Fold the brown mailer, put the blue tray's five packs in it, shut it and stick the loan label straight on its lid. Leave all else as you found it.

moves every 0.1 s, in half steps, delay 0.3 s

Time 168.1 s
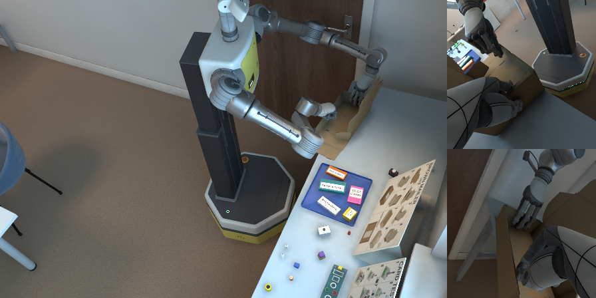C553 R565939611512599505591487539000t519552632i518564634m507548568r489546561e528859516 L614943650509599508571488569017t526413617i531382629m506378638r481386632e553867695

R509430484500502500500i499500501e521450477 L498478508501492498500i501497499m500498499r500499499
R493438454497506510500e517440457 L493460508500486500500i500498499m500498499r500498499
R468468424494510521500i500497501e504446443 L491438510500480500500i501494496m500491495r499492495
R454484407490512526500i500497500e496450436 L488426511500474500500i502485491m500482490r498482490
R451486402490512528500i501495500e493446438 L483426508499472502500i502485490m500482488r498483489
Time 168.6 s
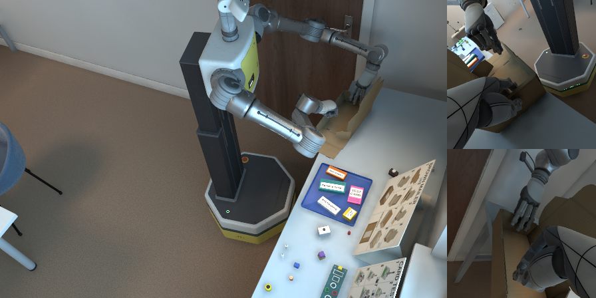C553 R566932610512599505591487539000t518548634i517565635m507547578r489543569e530854514 L615940652509599509568488573030t526412616i533370624m506362632r479371627e553866697

R451488404489512530500i501495500e490446441 L467448478494472505500m500490492
R455490410490512528500i501495500e489448447 L448472441488470507500
R469494441492508519500i500494500 L438486421485468508500
Rt500505498i500495498m500500499 L439486422485470508500
Rt501511496i501490496m500500497r500501498 L460490451488482505500
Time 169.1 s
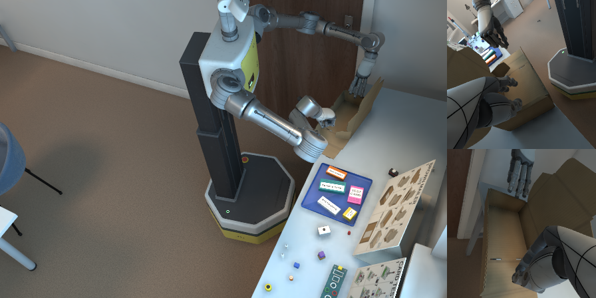C553 R556926588491600498595509530000t518546634i518561636m507547581r489543571e529841498 L611924653506599509550489586046t526412616i535356615m506345621r477354616e548863709

Rt501515495i502487495m500500496r500500497 L483496480
Rt501514495r500500497
Rt501513495m500500497r500500497
Rt501513495m500500497r500500497 L497498497500500500500
Rt501513496m500500497r500500497
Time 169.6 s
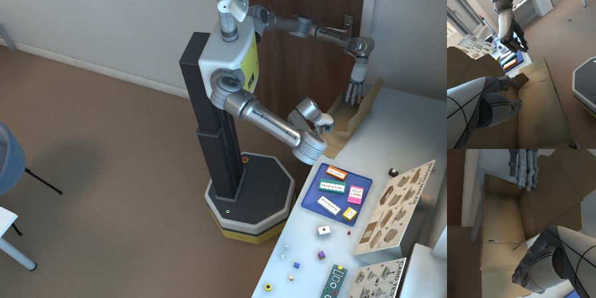C553 R552926580483598495595518526000t518547634i518558636m507547578r489544569e528837493 L600921639500600500533500594047t526412616i535355614m506344620r477353615e540869711

Rt501513496m500500497r500501497 Lt499502502i500501501
Rt501513495m500500497r500501497 Lt495521513i497508508m500506505r501502501
Rt501513495m500500497r500501497 Lt489555522i494515512m500517511r504508506
Rt501513495m500500497r500501497 L498498499t486574517i492524516m500532514r508522513
Rt501513495m500500497r500501498 Lt488573504i493525513m500532510r510527513
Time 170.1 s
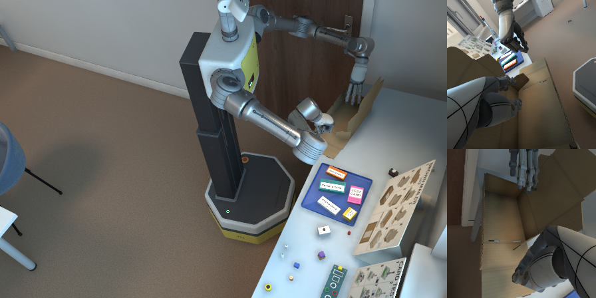C553 R552926580483598495595518526000t518547635i518558636m507548573r489544565e528837494 L600921638500600500533500594047t526413616i535355614m506344620r477353615e540869710

Rt501513495m500501498r500501499 Lr507520509
Rt501513495r500502499 Lt497524495m500511501r503512503
Rt501513495m500501499 Lr501506501
Rt501513495
R491506487499500504500t501513495 L493506488t501495501i500501500m501505500r500504500
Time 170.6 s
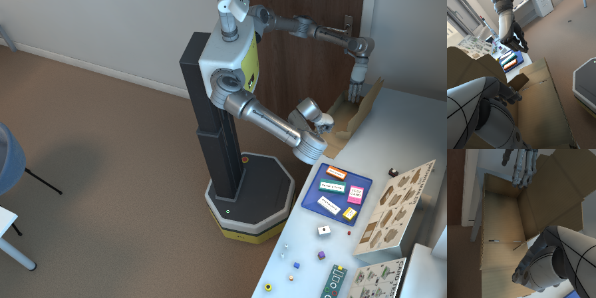C553 R552926580483598495595518526000t518547634i518558636m507548568r489545561e528837494 L600921638500600500533500594101t510502635i525388635m506382635r488381630e540869710

R481520465497496512500t501513495 L486520471500504500500t501491501i500505500m501508500r500507500
R473530448496494515500t501513495 L481530457500506500500t502489501i500507500m500510500r500509500
R471534444495494517500t501513495e490480476 L479532450500508500500t502490500i500504499m500510500r500510500
R472534446494494519500t501513495e494482484 L482544461t500497500i500503498m500505500r500506500
R474532447494494519500t501513495e496482486 L490564483t500497500i500504499m500505500r500506500
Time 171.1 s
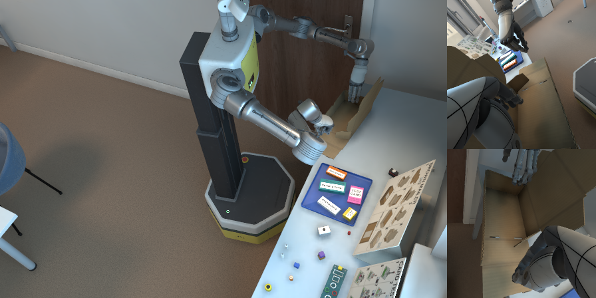C553 R550928576478597493593523527000t518547634i518558636m507549568r489547560e526836490 L599924635500600500534500594092t510503634i524397637m507393635r488392631e540872707

R479524458496494515500t501513495 L497578497i500502500
R490512478t501513495 L498582499t500500499i500499500m500501500
R495502494t501513495 L498570499t500495500i500502500m500501500
Rt501513495 L498550501t500499500i500502500
Rt501513495 L498528501t500497500i500501500m500502500
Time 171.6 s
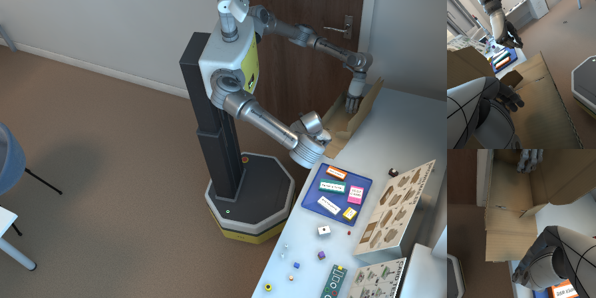C553 R543936564465593488588537531000t518547634i518558636m507549568r489547560e525833487 L596938629499600500537501593077t511496634i524402636m507402635r489402631e540877702

Rt501513495 L498516501t500502500i500500499m500501500
Rt501513495 L498518501
Rt501513495 L498524501
Rt501513495 L499526504
Rt501513495
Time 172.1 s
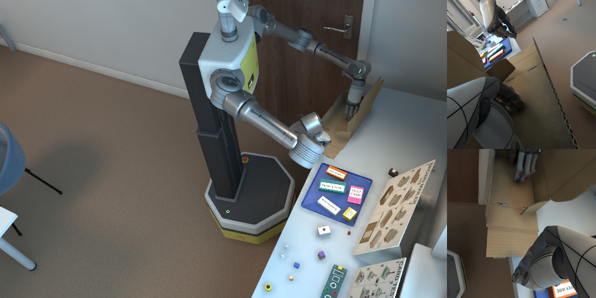C553 R543936563464593487587538531000t518547634i518558636m507549568r489547560e525833487 L597948629500600499537501593075t511494634i524403636m507403635r489403631e539880698

Rt501513495 Li501499501m500499502
Rt501513495
Rt501513495
Rt501513495 L499526504502502501500
Rt501513495 Lm499498501
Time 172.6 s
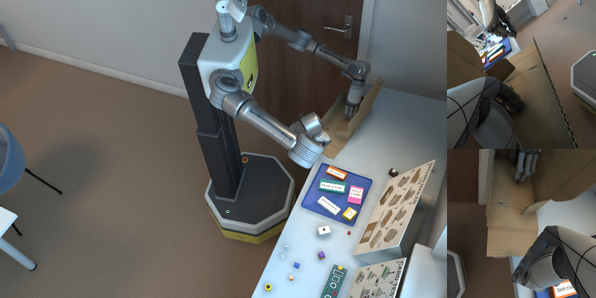C553 R543936563464593487587538531000t518547634i518558636m507549568r489547560e525833487 L596949628501600500537500593075t511495634i525404635m507404634r489403631e539880697

R506500502t501513495 Lm499498502
Rt501513495
Rt501513495
Rt501513495 Lm498498502
Rt501513495
Rt500507498i501492497 Lm498497502
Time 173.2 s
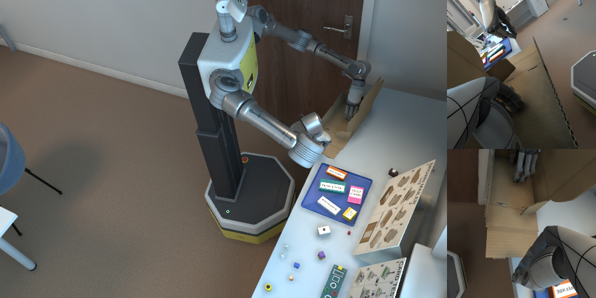C553 R543936563464593487587538531000t518547634i518558636m507549568r489547560e525833487 L597948628500600499537501593075t511495634i525404636m507404635r489403631e539880697

Rt501513495i500506501m500496505r500499501 Li500498500
Rt504523492i501541502m499501536r500494519 Lt500499500
Rt507534485i508575487m497540565r497512556
Rt506528488i517583466m496602547r491567566
Rt504518491i514553468m500617499r486613523 Li501498500m498496502
Rt502508495i510521481m503577470r490593486
Rt501505496i506508490r496542476
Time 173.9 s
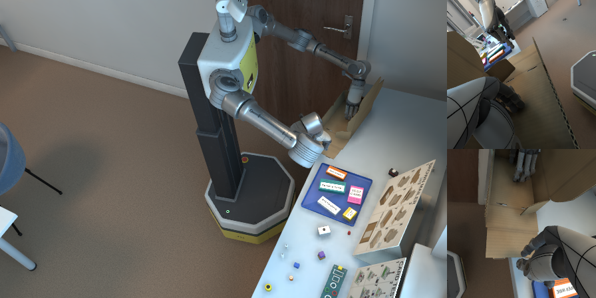C553 R543936563464593487587538531018t524578622i525633625m503592637r486562620e525833487 L597949628500600499537501593075t511495634i525404636m507404635r489403631e539880697

Ri504504494m501506492r499513486
Rr499507492
R513506506
R530516517499498502500
R545522526 Lt500499501
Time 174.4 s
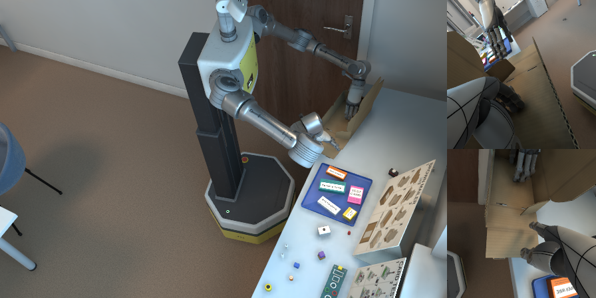C553 R543936563464593487587538531058t526588617i537657601m506667609r475657605e525833487 L597949628500600499537501593075t511495634i525403636m507404635r489403631e539880697

R548522529499498502500 Lm498496502
R531516528500494500500 Li501498499
R509504528501488496500
R494496527502482492500 Lm498495503
R488492526502480492500e505500510 Li500501500
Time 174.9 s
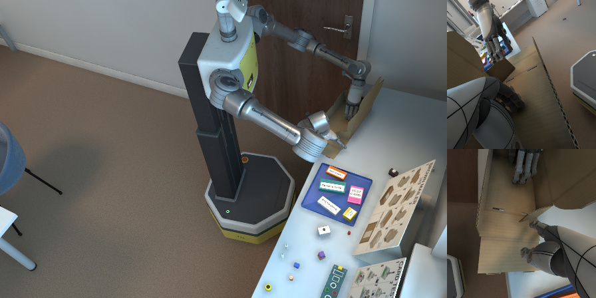C553 R552941568463592486586540532058t526588616i537658600m506667609r475660601e529834494 L597948628501600499537501593075t511494634i525403636m507404635r489403631e539880697

R499494531504476495500e515492521 Li499502501
R520496539502472499500
R533506549500470500500
R535516560500472500500m500503496 Lt500499500
R539518553500482500500 Lm499497501
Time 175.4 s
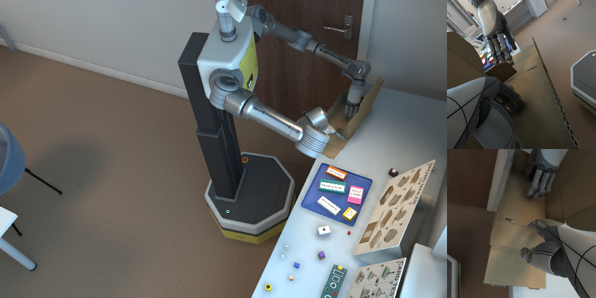C553 R552940577471594481579535550058t526588616i537658601m506667609r475660601e534834501 L596948628501600499538501593075t511495634i525403635m506404635r489403631e539879697

R549512531r500501498 Lt500495500i500503500m500501500
R543504510e513492527 Lt500491500i500506500m500503500
R523502500502500499500e505494510 Lt500492500i500505500m500502500
R488500499 Lt500494500i500504500
R457496498 Lt500495500i500503500
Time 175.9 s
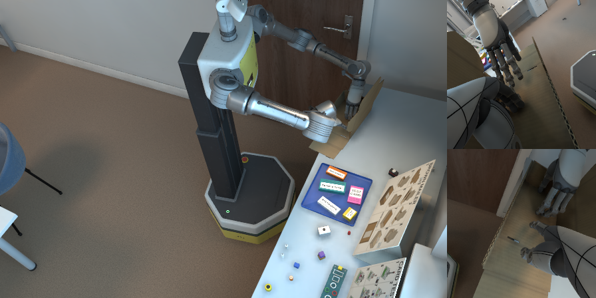C553 R562943587473593477572536560059t526588616i537658601m506669606r475659602e540833513 L597949628501600499537500593075t511495634i525403635m507404635r489403631e539879697

R445490474500502500500 Li500502501m500501501
R452480436500506500500 Lt500497501
R446470434499512502500r500500501e469484426
R424464469499514504500e477488450 Lm499501501
R408462502497516503500e485502473 Lt500498500i500501500
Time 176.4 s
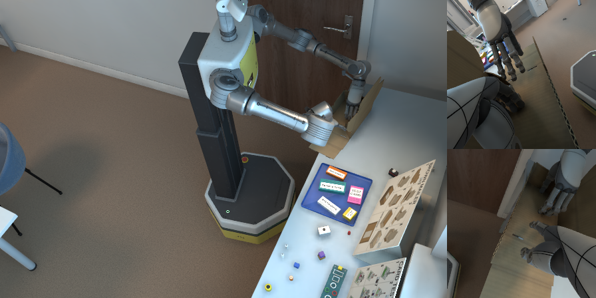C553 R555941583474594478572535560059t526588616i537658601m506669606r475660600e538834510 L597949628500600499537501593075t511495633i525403635m507403634r489403631e539879697

R401464517496516505500e487514486
R400474523496516505500e488528497 Lt500497500
R398486529498516506500e490542512
R401498538498516506500
R408508550496516505500 Lt500498500
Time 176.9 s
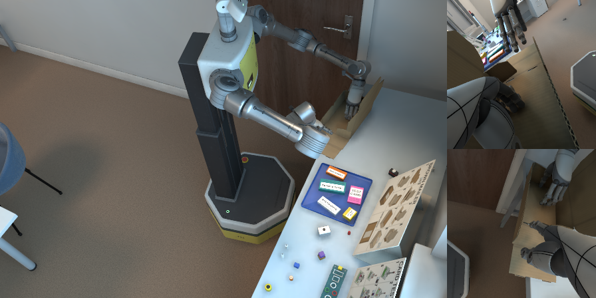C553 R534932579470593481579536550059t526588616i537658601m506669606r475660601e532833497 L597949628500600499537501593075t511495634i525403635m507404635r489403631e539880697

R425520570496514505500
R450534585497514503500e503576588
R495542582499516504500e505556583 Lm500500501
R542546562499516504500 Lt500498501
R569536514500504500500
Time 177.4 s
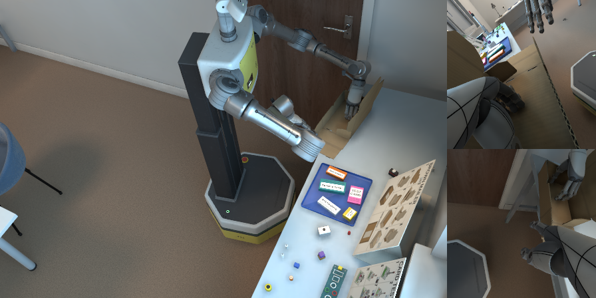C553 R511934592464592484584539537059t526588616i537658601m506669606r475660601e529850505 L597949628500600499537501593075t511495633i525404635m507404635r489403631e539879697

R572520454502484494500
R567502426504474493500e507440433
R561490434504476495500e510436445
R556486450501482498500e511442462
R554484457500484500500r498501498e511446470
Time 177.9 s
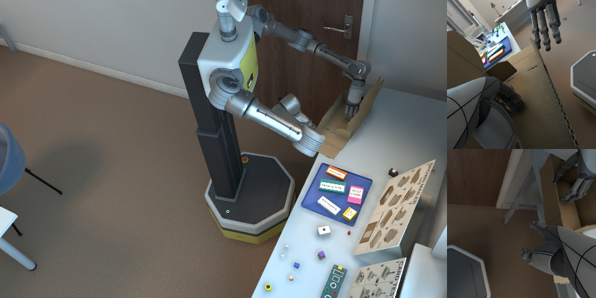C553 R522942596464592483584540537059t526588616i537658601m506669606r477660602e530855514 L597949628500600499537500593075t511495634i525403635m507404635r489403631e539880697

R564490467500480500500r498501498e516446482
R578500475500472500500m499503496e522448502
R591512489500468500500e530454527
R596524507500468500500m499503495e533464549
R576524526501474498500m500500499r501500500e531480559
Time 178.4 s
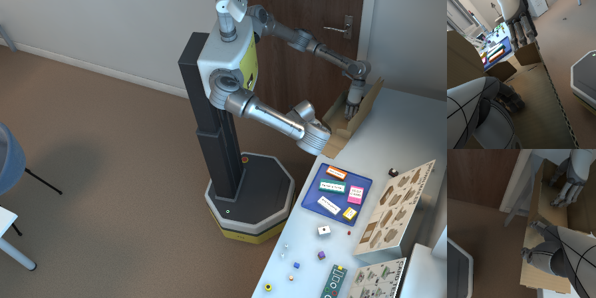C553 R538940585469592478576538552059t526588616i537658601m507668608r475660601e534840505 L597949628500600499537500593075t511495634i525404635m507404635r489403631e539880697

R540514543502482499500m500499501
R512504539502490499500i501502497
Ri501502497m500501498
R498500491500506500500
R494500469500518500500m501502497
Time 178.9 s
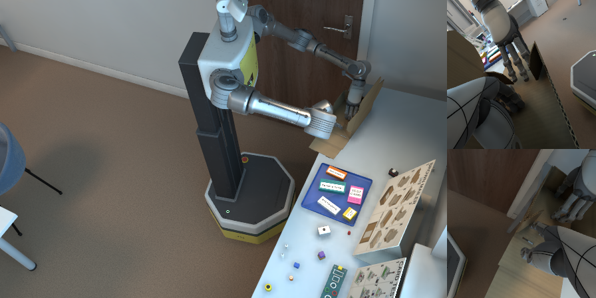C553 R555944589474592472562538569058t526588616i537657601m506667608r476660601e541832517 L597949628500600499537500593075t511495634i525403635m507404635r489403631e539880697

R479494465500524500500m501504494
R459488477500524500500i501500500m500505493
R445482490500520500500i501500501m500504494
R442480493500518500500m500502497
R441486495501520498500e477522470
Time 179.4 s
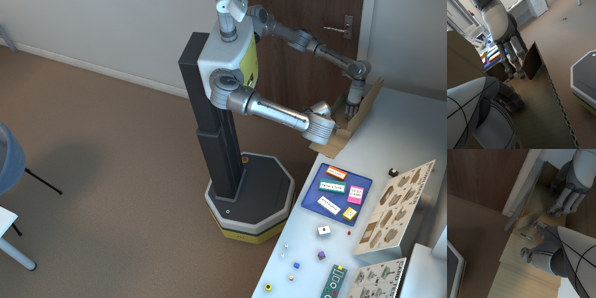C553 R552943586471593475570538561059t526588616i537659599m507667609r476660601e539834512 L597949628500600499537500593075t511495634i525403635m507404635r489403631e539880697

R435494500504522493500e469540472
R434500504505522489500i500500499
R434500506506522487500
R436502506506522487500
R436502506508522486500
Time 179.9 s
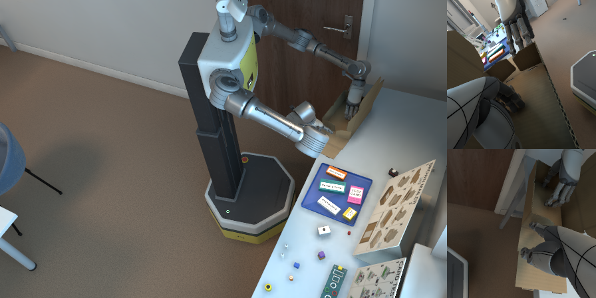C553 R536939585472594483582533547058t526588616i538657601m506667609r476660601e532841503 L597949628500600499537500593075t511495634i525403635m507404635r489403631e539879697

R453502505505516489500i500503496e463548491
R477502502
hold
hold
Ri500501498
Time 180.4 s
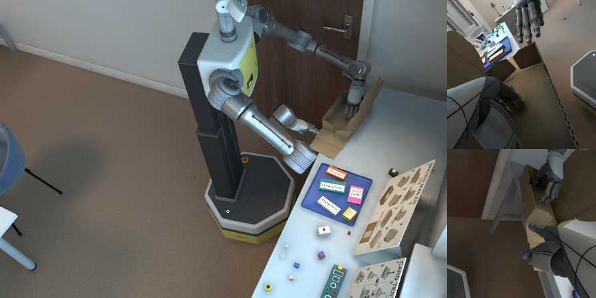C553 R522939586480598493592521534058t526588616i537656603m506667609r476660600e520857497 L597949628500600499537500593075t511495634i525404635m507404635r489403631e539879697

hold
hold
R500502500i500503496
hold
hold
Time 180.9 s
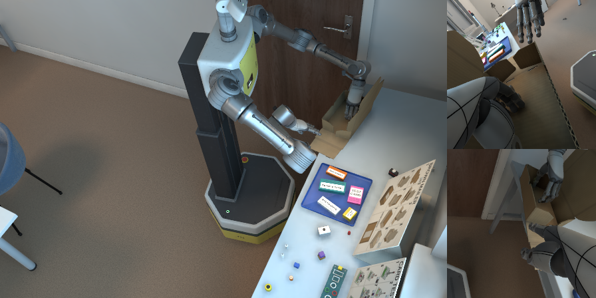C553 R522940586480598492592521534057t526588616i537655604m506667609r476660600e520857498 L597949628500600499537500593075t511495634i525404635m507404635r489403631e539879697

R507502498i500501498
R542504479498500506500
R579506458496498513500e528438481
R601504448496498515500e538420484
R605504447494496515500i501503496
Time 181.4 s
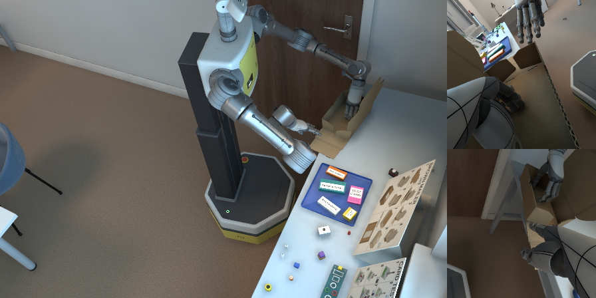C553 R523940586480598492591522534058t526588616i537656603m506667609r476660600e520857498 L597949628500600499537500593075t511495634i525404635m507404635r489403631e539879697

R605504447494496515500
R596502455496496513500e534438512
R554494495499486504500e527462520
R512486537501474496500e523484528
R506488552502470494500e525490536
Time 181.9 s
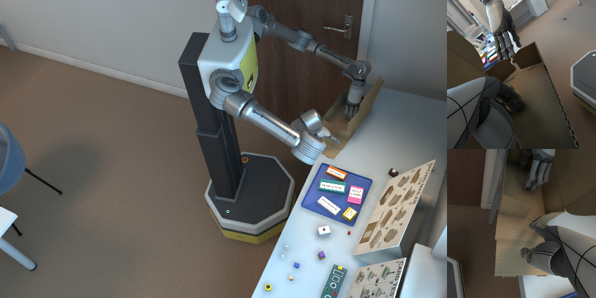C553 R550942571465593486586537536058t526588616i537657601m506667609r476660600e530837496 L597949628500600499537500593075t511495634i525404635m507404635r489403631e539880697

R524496545501470496500e529486544
R532512549501474498500e529494556
R531522559502480501500i501501498m500503496
R535518546500488500500i503500499m500503495
R541510523500494500500i505500499m500502496
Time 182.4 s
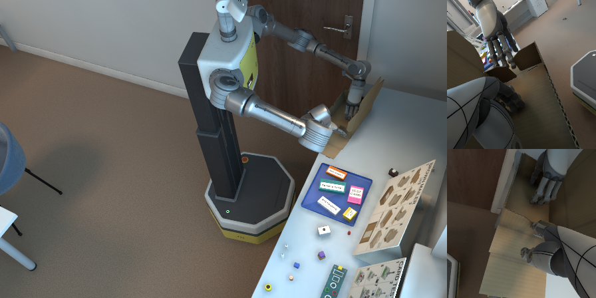C553 R555940580472594480577535553059t526588616i535658600m506667609r476660600e535833503 L597949628500600499537500593075t511495634i525404635m507404635r489403631e539880697

R543504504i502501498r499501499
R534502499502502499500i500501498
R520502497501504498500
hold
Rr496501498
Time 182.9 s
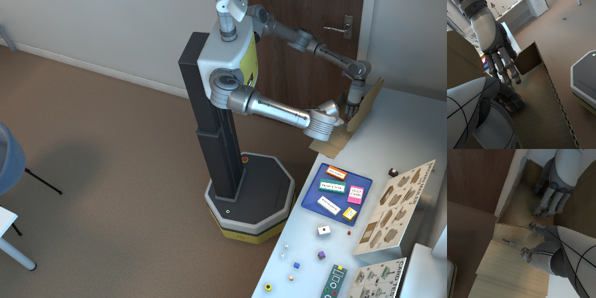C553 R564943587473594478573535559058t526588616i538657602m506667609r476660601e540833515 L597949628500600499537500593075t511495634i525403635m507404635r489403631e539879697

R499500498r495502497
R471500500500500500500
R440498497502498499500r495502497
R430488467502504499500r497502497e474508440
R437480436501512498500r499500499e465498421
R437484446500522494500r501499501e457516427
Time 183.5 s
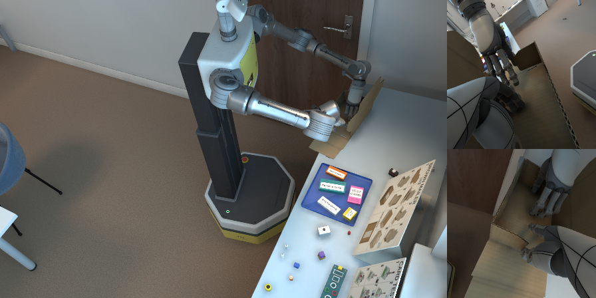C553 R562943587473594478573534559057t526588616i537655604m506667609r474660600e539835512 L597949628500600499537500593075t511495634i525403635m507404635r489403631e539879697

R430494477498530487500r502499501
R425502499496534484500
R426504510497534482500
R427508522497534482500r500503496e463582514
R426512539497534482500e468590539
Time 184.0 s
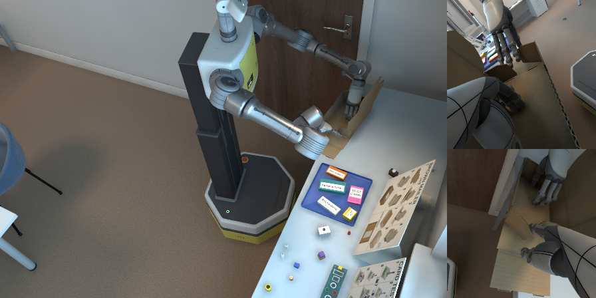C553 R547940578477596482583529548057t526588616i537655604m506667609r474657604e530839498 L597949628500600499537500593075t511495634i525404635m507404635r489403631e539879697

R430516555497534482500i501504495e469598562
R435518566497534482500i501504494e466604580
R441522572497534482500i501503496e460602593
R445528574497534482500i501503495e453598603
R450538573495534482500e446590607
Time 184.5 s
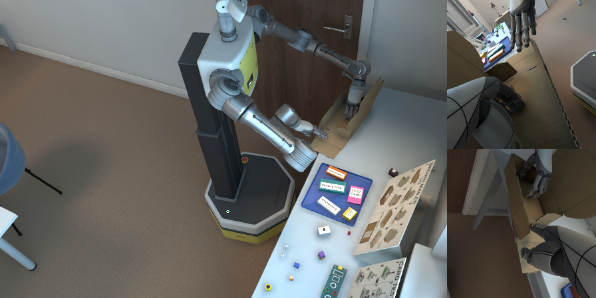C553 R529942585488598486597515520057t526588616i536656603m506667610r475658603e520861503 L597949628500600499537500593075t511495634i525404635m507404635r489403631e539879697

R457540569497532482500e443576602
R474528547497520489500
Ri501502496
R499502502i501502495
Ri501502495
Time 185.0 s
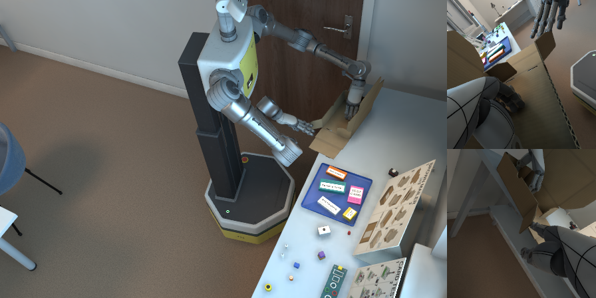C553 R515951604500599486599498487058t526588616i537658600m506667610r475658603e505887530 L597949628500600499537500593075t511495634i525403635m507404635r489403631e539879697

R499498496502498501500i500501498
R489492474506492508500i500501499
R476484447510486517500i500501499
R472478431510482522500i500501499e512460401
R472478438510482522500e516454411
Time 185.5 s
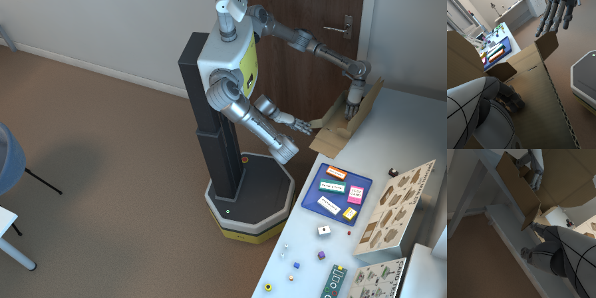C553 R515951605501599486599498487058t526588616i537658601m506667610r475658603e505887530 L597949628500600499537500593075t511495634i525403635m507404635r489403631e539879697

R473484486508480523500e521468458
R474488538505478524500e524484511
R495488567503476526500e538486540
R522486567503476526500e547474539
R556488550503476526500e556456523
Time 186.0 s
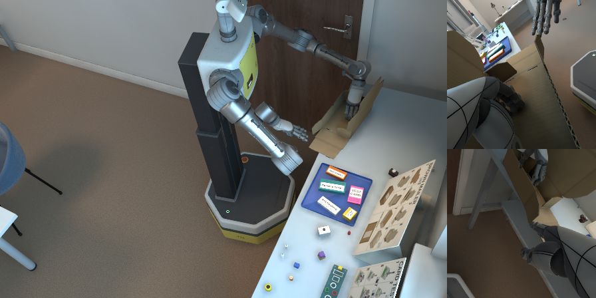C553 R507947593485599493599515502058t526588616i537658600m506667610r475659603e508879511 L597949628500600499537500593075t511495634i525404635m507404634r489403631e539880697

R574488524503476524500e557442504
R568490480502476515500
R552492442503476505500
R545494432502476501500
R551494440500476500500
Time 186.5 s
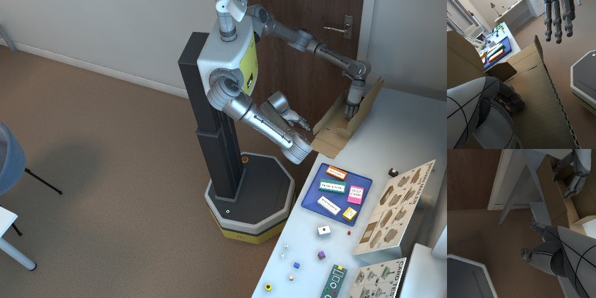C553 R513944606465593489590536523058t526588616i537658600m506667610r475659603e520870519 L597949628500600499537500593075t511495634i525403635m507404635r489403631e539879697

R553492453500480500500r500503496e519444462
R552488459500484500500
R547486462500486500500r499503496
R550488465500486500500
R562496472500480500500
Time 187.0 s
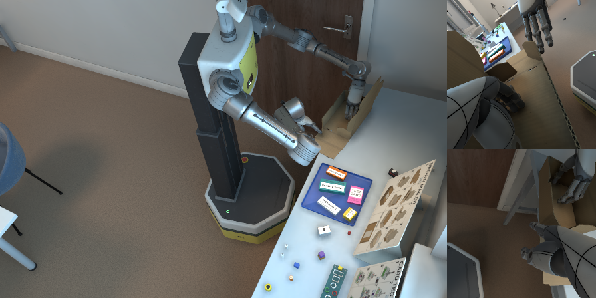C553 R527942592466592482582538542058t526588616i537658600m506667610r475659602e526856506 L597949628500600499537500593075t511495634i525404635m507404635r489403631e539879697

R578506483500472500500e532448511
R592518498500468500500r500499501
R594526515501468498500
R562522539501476498500i501503496
R523510548501486498500i501502496r500501499
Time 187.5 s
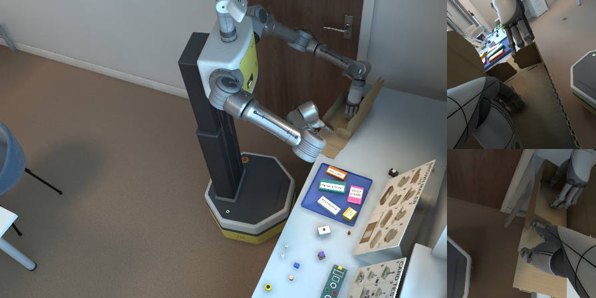C553 R541940584469592476573539556057t526588616i537656603m507666610r475661599e531844503 L597949628500600499537500593075t511495634i525404635m507404635r489403631e539879697

R502502536
R498502514500498500500i502503496m501504495r500502497
Rm501504494
R499502498i502504494m501504493
R498500479500510500500i502503495m500501498
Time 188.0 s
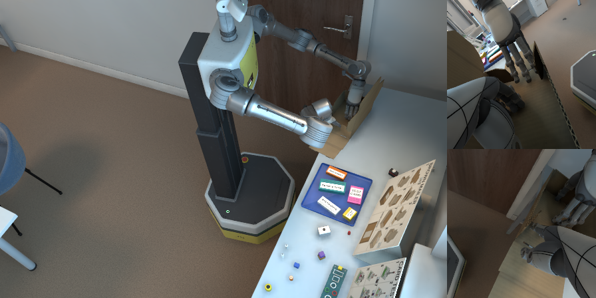C553 R555944591475592471562538568058t526588616i536657602m505667609r475659603e537841514 L597949628500600499537500593075t511495634i525403635m507404635r489403631e539879697

R491496460500522500500i501501497
R473490463500526500500e478506454
R454484480499522502500i500499501e481506465
R444482492499518502500m500503496e481510472
R440482497500518500500i500501498e477518472
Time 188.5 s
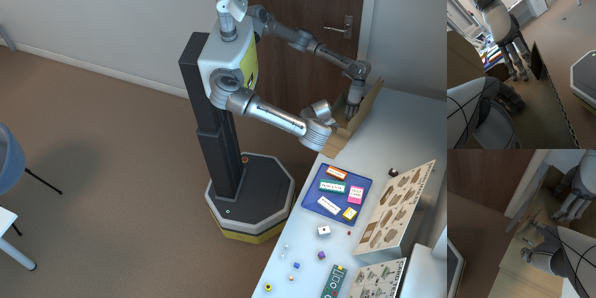C553 R554944588473593473567538564060t526588616i538660598m506668608r475657604e535842510 L597949628500600499537500593075t511495634i525403635m507404635r489403631e539879697

R438490497504520495500m500502497e467532470
R434496499505522491500i500502497
R431500501506522487500
R430502503506522487500
R433502501508522488500i500502497
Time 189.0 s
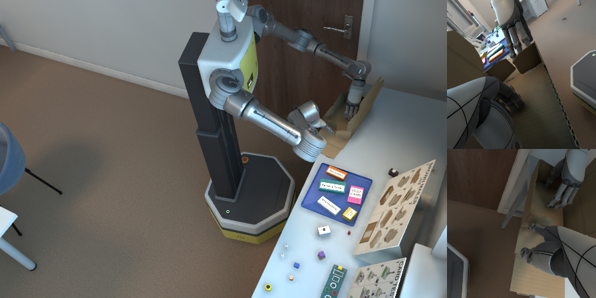C553 R540940585470593480578536551058t526588616i537656603m506668607r475657604e528846501 L597949628500600499537500593075t511495634i525403635m507404635r489403631e539879697

R439502503508520488500e447554489
R462502503505512491500e468534497
hold
hold
hold
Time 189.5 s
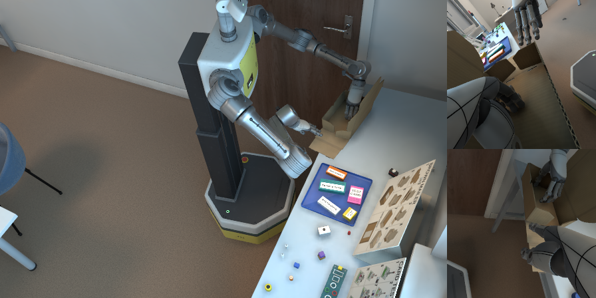C553 R523940586479597492591523536057t526588616i537656603m506667609r475657604e514862495 L597949628500600499537500593075t511495634i525403635m507404635r489403631e539879697

R542504479496500507500
R583506458494498513500e534440483
R607506446494496515500e545422482
R609504447496496515500e545424490
R607504448496498515500e542430498
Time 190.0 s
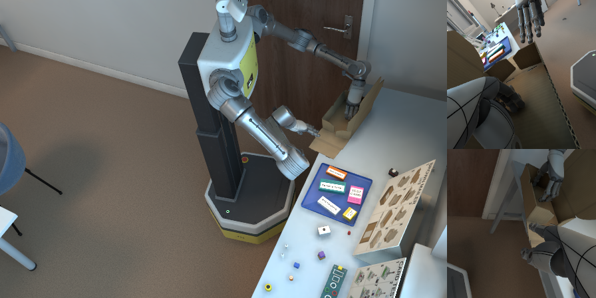C553 R523940585479597492591523534057t526588616i537656603m506667609r475657604e513862494 L597949628501600499537500593075t511495634i525403635m507404635r489403631e539880697

R598502456496496513500e541438510
R555496497499484504500
R512488539502474494500
R503488553502470494500
R524496547501470496500
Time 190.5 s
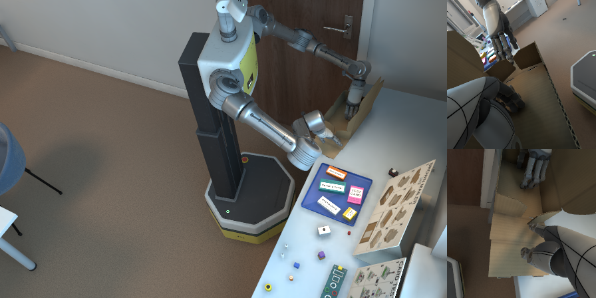C553 R550942571465593486586537535057t526588616i537656604m506667609r475657604e525843493 L597949628500600499537500593075t511495634i525403635m507404635r489403631e539880697

R533510549500474500500
R531520559500480500500i503503496m500503496e533502564
R535518546500486500500i505503496m500505492
R543510523i504503495m500503496
R543504504501502498500i501500499r500504495
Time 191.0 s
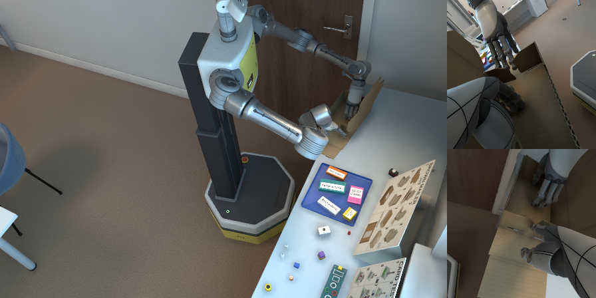C553 R557941583472594479575535556058t526588616i533657602m506667609r475657604e534841506 L597949628500600499537500593075t511495634i525404635m507404635r489403631e539879697

R530504498i499499502m500501499
R516502496r499504494
R506500500500502500500r499503495
Rr497503494
R500500500r497504493
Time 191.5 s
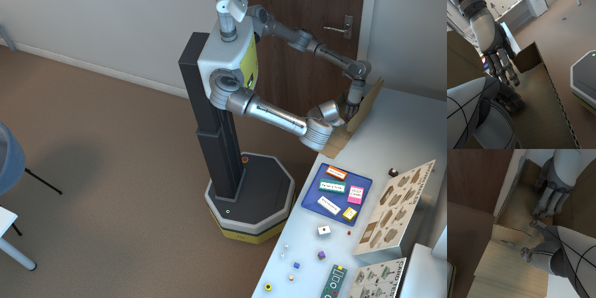C553 R565944587473594478573535558060t526588616i538658599m506670606r476659602e537840512 L597949628500600499537500593075t511495634i525403635m507404635r489403631e539880697

R483498501500498500500r496505492
R465492504
R467468507500498500500e501482488
R481444507r499499499e510460488
R491428508r499498501e514446489
